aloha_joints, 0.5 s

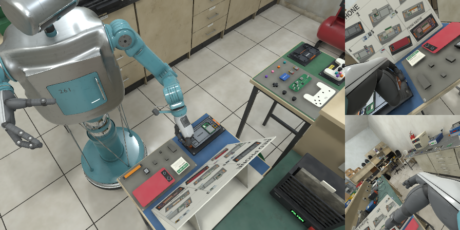R joints 84 35 -40 141 45 -98 148, 449 -67 428, 47 85 -23, 84 -51 -19, 96, tips 15 -12 123, 21 106 124, 4 106 125. L joints 10 32 3 125 25 -92 33, 445 332 31, -2 -13 -99, -96 -29 5, 0, tips 17 -35 106, 19 -56 108, 6 -44 64. Torso joints 310. Base. Camera 907 107 930, -54 22 -81, 40 91 -2
[0.178, 0.557, 0.054, 2.181, 0.429, -1.603, 0.581, 0.00, 0.017, -0.035, 0.106, 0.019, -0.056, 0.108, 0.006, -0.044, 0.064, 1.472, 0.610, -0.694, 2.463, 0.789, -1.706, 2.578, 1.00, 0.015, -0.012, 0.123, 0.021, 0.106, 0.124, 0.004, 0.106, 0.125, 0.310, 0.000, 0.000, 0.000]

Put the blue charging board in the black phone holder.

[0.163, 0.638, 0.087, 2.135, 0.446, -1.606, 0.509, 0.00, 0.018, -0.041, 0.104, 0.020, -0.050, 0.105, 0.006, -0.045, 0.063, 1.472, 0.610, -0.694, 2.462, 0.789, -1.706, 2.577, 1.00, 0.015, -0.012, 0.123, 0.021, 0.106, 0.124, 0.004, 0.106, 0.125, 0.310, 0.000, 0.000, 0.000]
